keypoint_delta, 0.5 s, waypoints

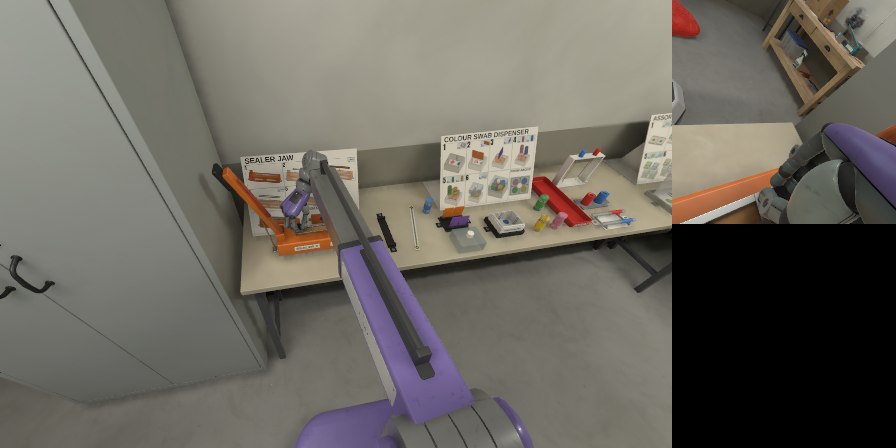R -130 754 690, -1 100 0, -66 0 -76, 8, tips 27 40 119, 23 60 121, 6 65 123, -8 28 65, -17 31 57. Base. Head -10 47. Camera 867, 0 73 68, 100 0 0

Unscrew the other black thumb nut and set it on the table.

R499500501496501493507501504t491510495i499495499m500488496r500501498l501500500
